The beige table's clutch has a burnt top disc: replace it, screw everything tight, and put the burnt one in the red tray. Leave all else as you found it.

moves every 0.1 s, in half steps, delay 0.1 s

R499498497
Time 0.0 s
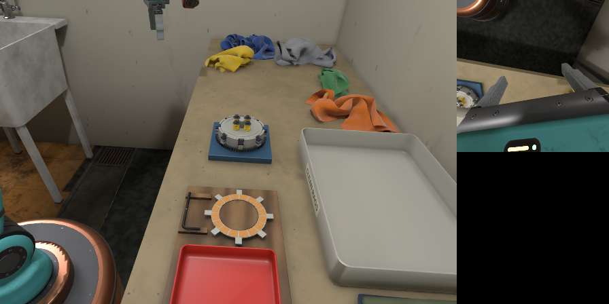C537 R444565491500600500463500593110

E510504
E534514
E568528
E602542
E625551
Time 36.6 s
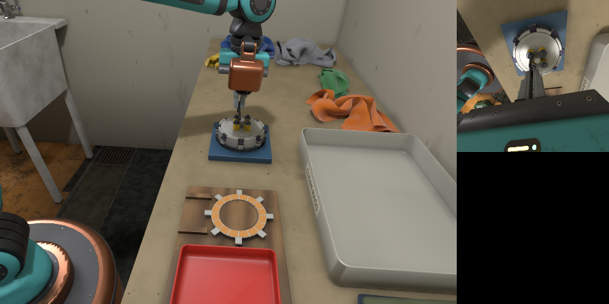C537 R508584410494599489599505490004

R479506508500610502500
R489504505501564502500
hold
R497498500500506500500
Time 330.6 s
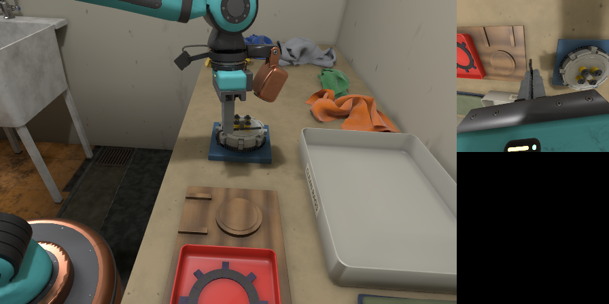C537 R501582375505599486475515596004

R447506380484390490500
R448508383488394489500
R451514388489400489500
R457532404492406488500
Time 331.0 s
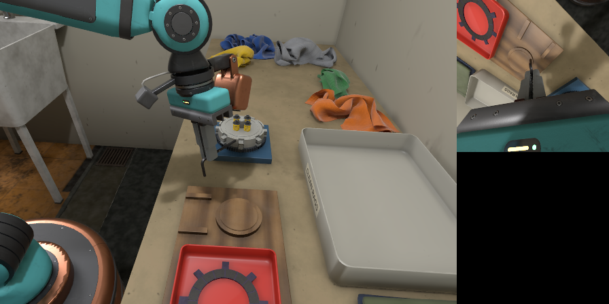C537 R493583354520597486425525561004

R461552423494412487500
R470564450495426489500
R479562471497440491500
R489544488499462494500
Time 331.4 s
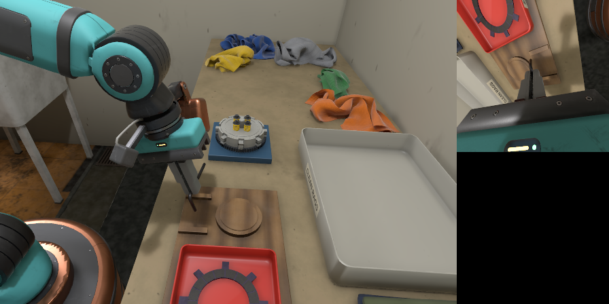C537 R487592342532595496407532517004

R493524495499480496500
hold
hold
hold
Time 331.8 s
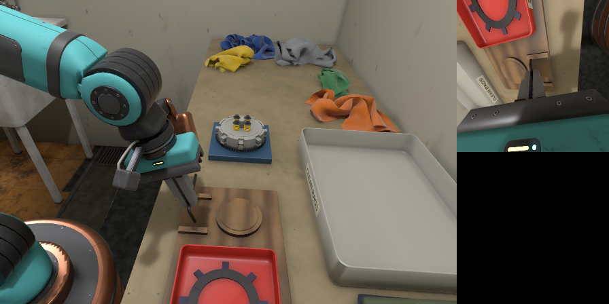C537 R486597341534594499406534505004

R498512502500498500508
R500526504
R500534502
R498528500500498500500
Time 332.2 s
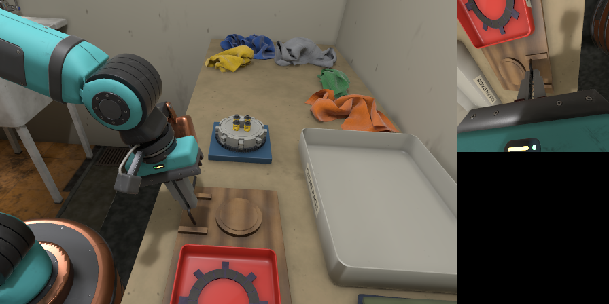C537 R486599341534594500406534504004

R492520500
R488516501
R486514501
R488514500
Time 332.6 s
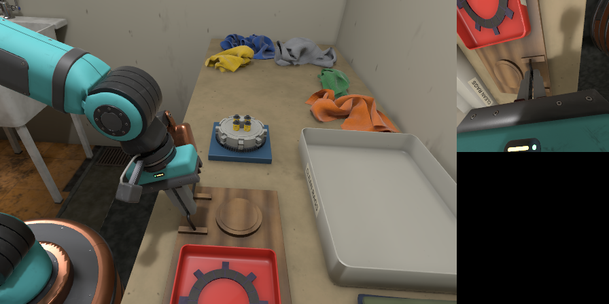C537 R485603341534594500406534504005

R490518500
R490518500500500500508
R490520500
R492518500
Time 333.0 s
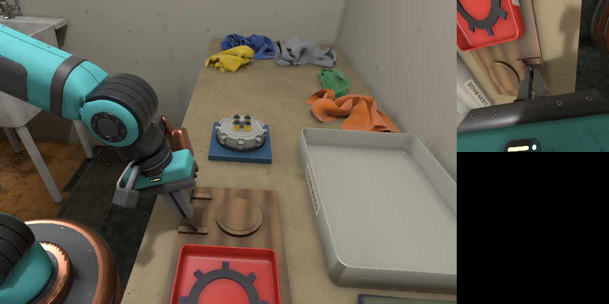C537 R483606342534594500406534503005

R494516498
R496514498
R496510500
R498506500500500500510
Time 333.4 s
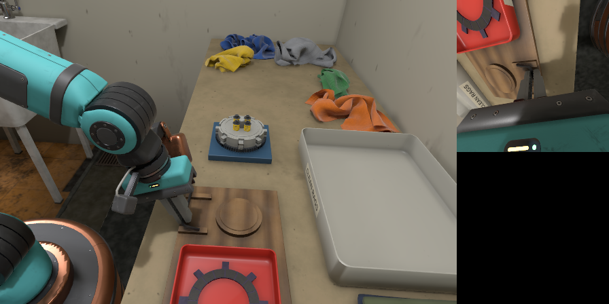C537 R483609341534594500406534504005

R498502500500500500504
R500500500500500500497
hold
hold
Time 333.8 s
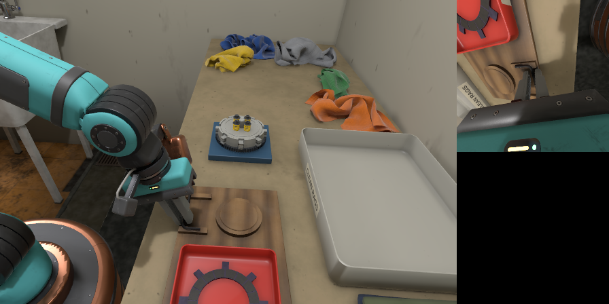C537 R483610341534594500406534504012

hold
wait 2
R486468499500500502503
R476436499500500508500
R464394499501500520495
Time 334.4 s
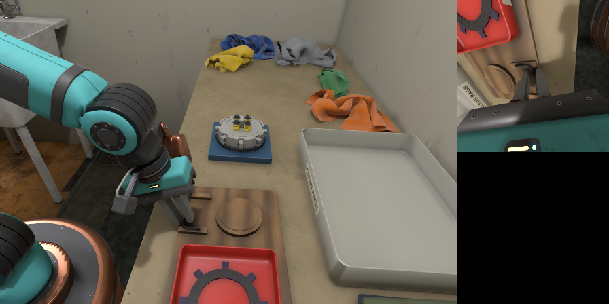C537 R482608341534594500406534504015

R462374502499500534540
R470368501500500542540
R478372501500500544540
R486392501501500538540
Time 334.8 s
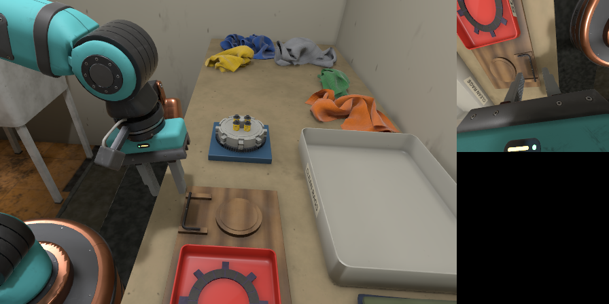C537 R476588342516599500401516504047

R490416500501500530540
R494448500501500518537
hold
hold
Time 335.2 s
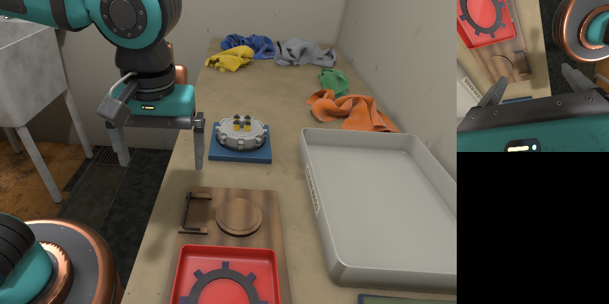C537 R475575342500600500400500504110

hold
hold
hold
hold
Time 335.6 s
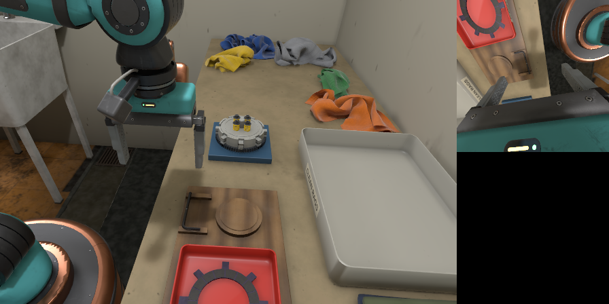C537 R475574342500600500400500504110

hold
hold
hold
hold
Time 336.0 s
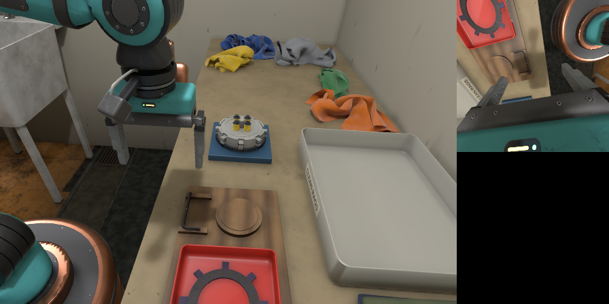C537 R475574342500600500400500504110

done
